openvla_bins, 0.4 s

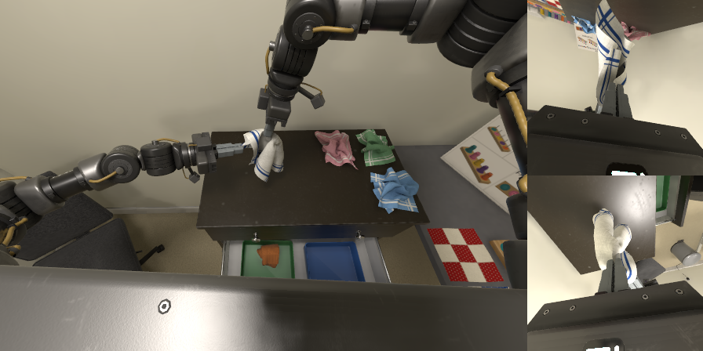R 13 -121 548, -21 53 82, -3 84 -55, 2. L -73 -78 584, 93 -17 33, -32 -80 50, 2. Base. Camera 1052, 0 -54 -84

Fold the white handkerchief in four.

130 128 127 128 128 128 58 121 107 100 116 107 166 0 128 128 128
